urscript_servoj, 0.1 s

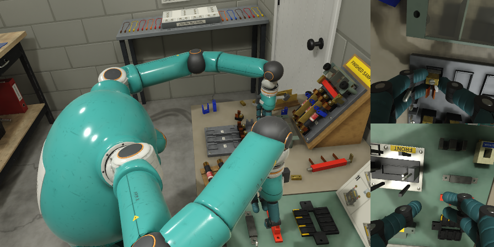R joints 119 120 -77 126 114 -98 -49, 329 -406 173, -1 0 -100, 13 99 0, 28, tips 0 -23 145, 12 22 147, -12 22 147. L joints 111 33 -73 63 88 -98 130, 593 61 41, -4 12 -99, -23 -97 -10, 10, tips 0 15 145, 12 -14 147, -12 -12 146. Torso joints 407. Base. Camera 82 -790 772, 18 79 -59, 95 -30 -11
servoj([2.0742, 2.1000, -1.3430, 2.1933, 1.9943, -1.7154, -0.8518]) # right
rq_move(199) # right
set_thumb([0.000, -0.023, 0.145]) # right
set_index([0.012, 0.022, 0.147]) # right
set_middle([-0.012, 0.022, 0.147]) # right
servoj([1.9368, 0.5725, -1.2782, 1.0928, 1.5421, -1.7067, 2.2752]) # left
rq_move(234) # left
set_thumb([0.000, 0.015, 0.145]) # left
set_index([0.012, -0.014, 0.147]) # left
set_middle([-0.012, -0.012, 0.146]) # left
set_torso([0.407])
set_base([0.000, 0.000, 0.0000])

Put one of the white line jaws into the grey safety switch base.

servoj([1.9324, 0.5717, -1.2791, 1.0935, 1.5392, -1.7027, 2.2752]) # left
rq_move(255) # left
set_thumb([0.000, 0.008, 0.142]) # left
set_index([0.012, -0.006, 0.144]) # left
set_middle([-0.012, -0.008, 0.145]) # left
